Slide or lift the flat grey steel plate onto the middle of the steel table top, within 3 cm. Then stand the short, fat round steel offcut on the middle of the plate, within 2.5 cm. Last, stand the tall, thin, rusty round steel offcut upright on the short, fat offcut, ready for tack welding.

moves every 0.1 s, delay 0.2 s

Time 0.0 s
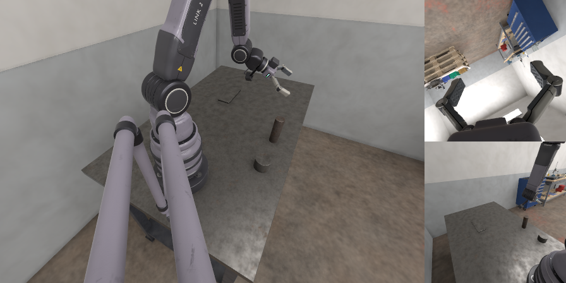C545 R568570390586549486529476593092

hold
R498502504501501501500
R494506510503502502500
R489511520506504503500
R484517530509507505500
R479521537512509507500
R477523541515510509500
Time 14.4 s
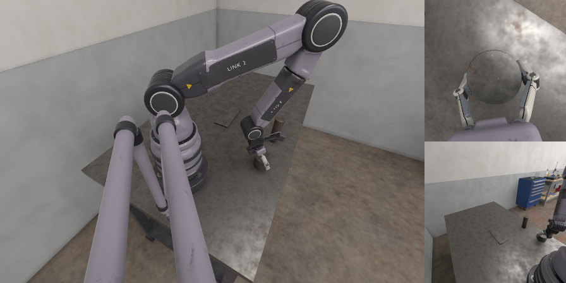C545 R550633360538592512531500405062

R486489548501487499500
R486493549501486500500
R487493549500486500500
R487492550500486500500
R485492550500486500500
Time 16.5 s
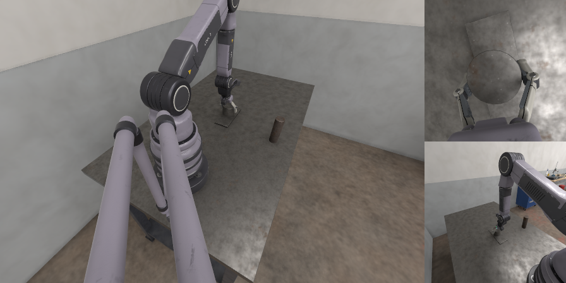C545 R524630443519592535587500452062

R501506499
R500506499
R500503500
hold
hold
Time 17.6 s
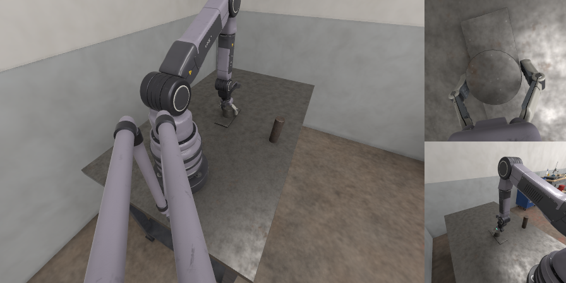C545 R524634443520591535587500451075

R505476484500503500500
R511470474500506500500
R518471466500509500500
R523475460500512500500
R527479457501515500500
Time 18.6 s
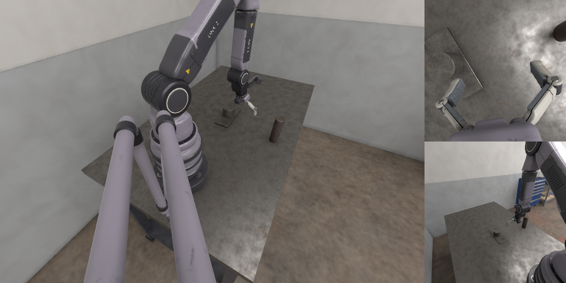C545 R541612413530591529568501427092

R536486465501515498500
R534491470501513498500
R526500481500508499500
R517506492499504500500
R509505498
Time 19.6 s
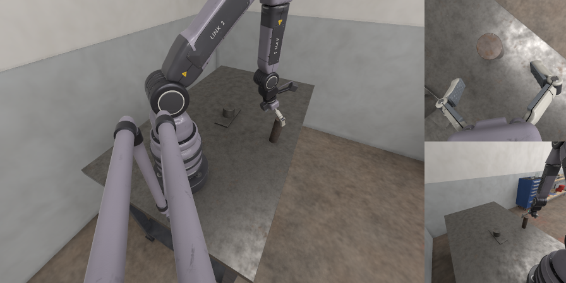C545 R564606391540590518541500409092

R515514507
R518520509
R516522508
R512522506
R508517504
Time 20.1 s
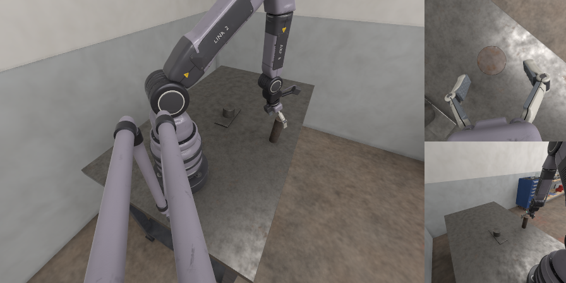C545 R569611393540590518541500409078

R504511502
R502506501
hold
hold
hold
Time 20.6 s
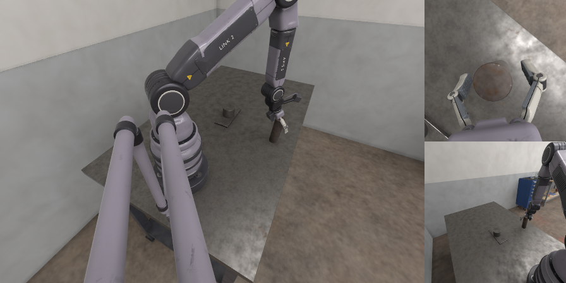C545 R574620396540590518541500409073

R499500500500500500460
R500500500500500500460
R500500500500500500460
R500500500500500500460
R500500500500500500464
hold
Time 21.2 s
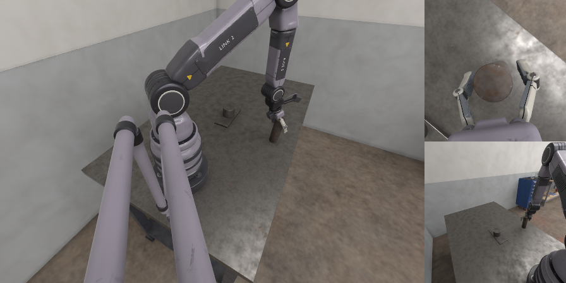C545 R574620396540590518541500409062

hold
hold
hold
hold
hold
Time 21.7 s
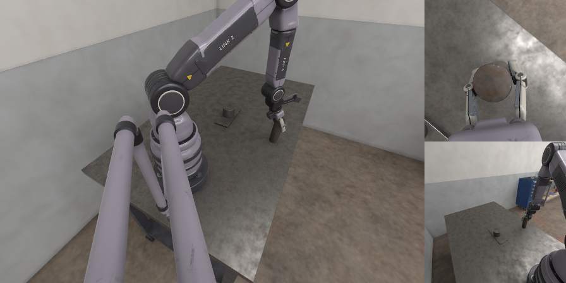C545 R574620396540590518541500409039

hold
R497493503
R493486506500499500500
R485478515501495500500
R474472523501492500500
R465473529500489500500
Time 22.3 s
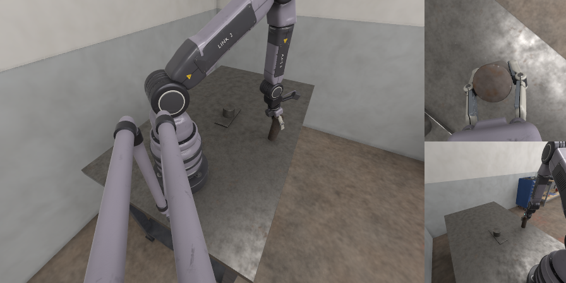C545 R572617398539590518542500409039

R462478531500487499500
R460481532500485499500
R461482533500484500500
R461483533500484500500
R461482534501484500500
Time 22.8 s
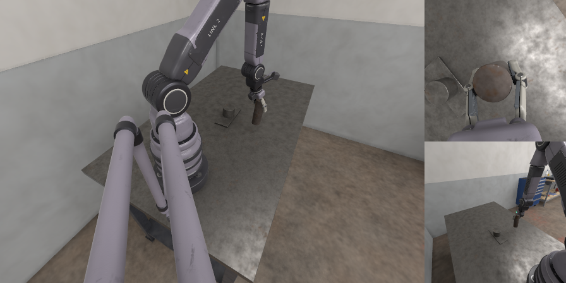C545 R552606414534590527562500422039

R462483535500484500500
R464485536500485500500
R466490536501487500500
R470495534501488499500
R480502524500492499500
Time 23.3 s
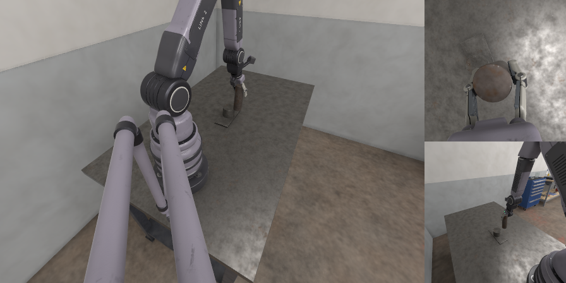C545 R532599433524590536582501443039

R489507514500496500500
R495505506
hold
hold
hold
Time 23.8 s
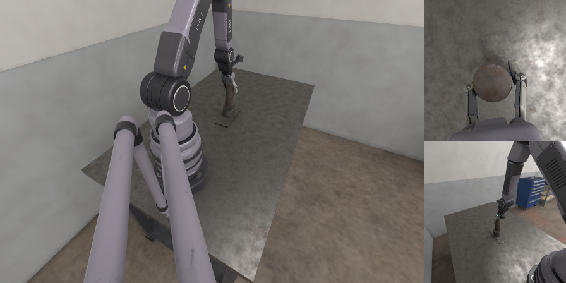C545 R524602442521590538587500451039

hold
R501501500
R502506501
R501506501
R500503500
R500500500
hold
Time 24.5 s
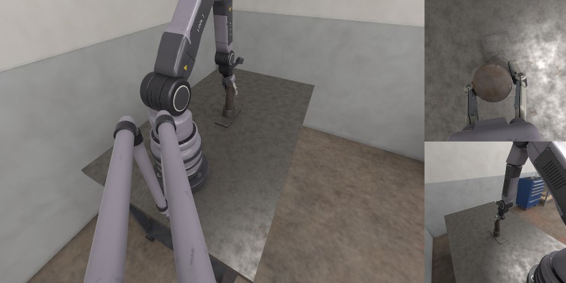C545 R524605443521590538587500451039

hold
R500501500500500500540
R500501500500500500540
R500501499500500500540
R500501499500500500540
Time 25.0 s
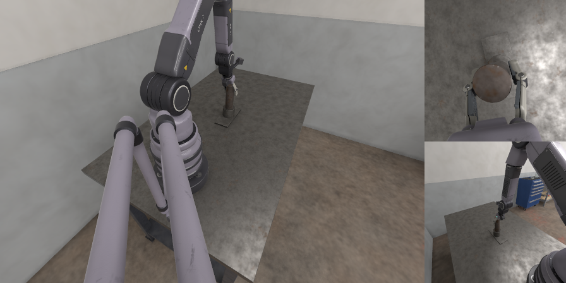C545 R525606443521590539587500451043

R499500499499500500538
hold
R499495499
R499488498
R498477495
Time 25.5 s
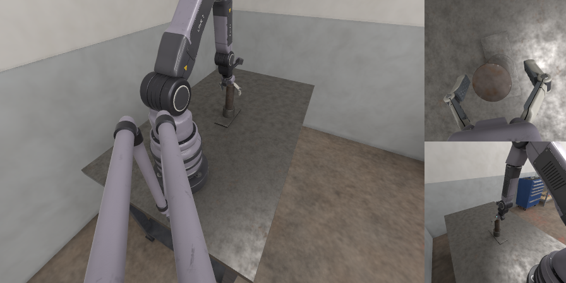C545 R524605443521590538587500451083

R496468492
R494462488
R492459485
R490463483
R490469483
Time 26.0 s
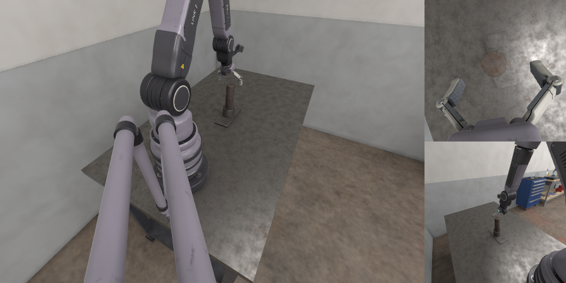C545 R522589438522590538587500451091

R492478486
R494486489
R497494495
hold
R500500500500500500500
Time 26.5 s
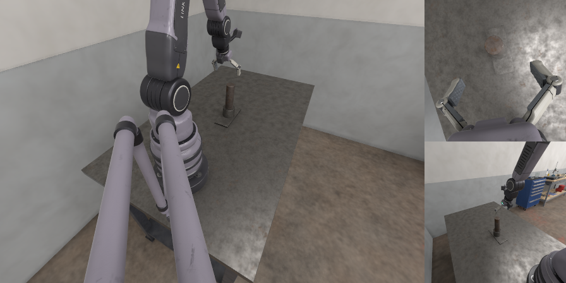C545 R518577431521590538587500451091

hold
hold
hold
hold
hold
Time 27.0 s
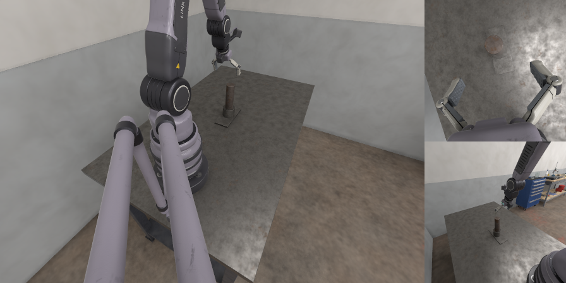C545 R518576431521590538587500451091

hold
hold
hold
hold
hold
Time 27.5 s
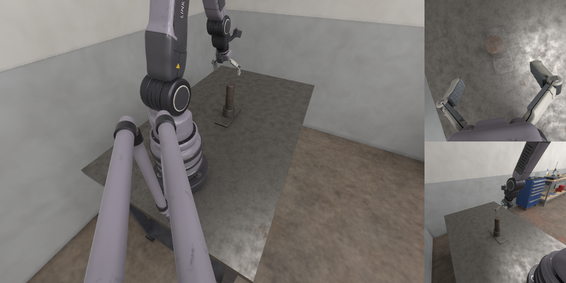C545 R518576431521590538587500451091

done
